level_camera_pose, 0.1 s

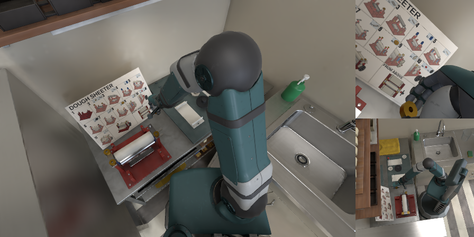R -112 659 460, 0 100 1, -55 -1 83, 20, tips 15 29 124, 24 65 125, 6 64 125. Base. Camera 856, 0 85 53, 100 0 0
R472665365500600501445499583020t500500500i500500500m500500500 B500500500

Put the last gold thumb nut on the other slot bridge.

R467662353500600500438500578005t500510498i499495499m500495498
